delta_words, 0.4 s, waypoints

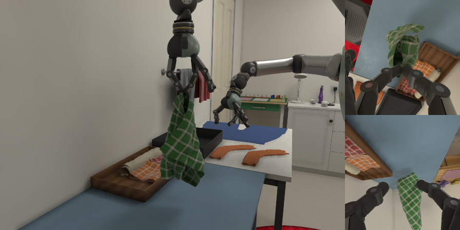R 226 232 1043, -41 71 -57, 81 -1 -59, 43, tips 0 -31 145, 23 101 131, 0 30 147, -23 103 129. L 32 53 704, 1 100 1, -100 1 9, 0, tips 0 8 146, 23 -78 145, 0 -7 149, -23 -87 141. Camera 448, 0 19 98, 100 0 0

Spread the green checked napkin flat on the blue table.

R right 0 open 1t500500500i500502499m500500500r500501500 L right 18 up 7 away 23 cw 17t500486494i500500501m500523488r500500500
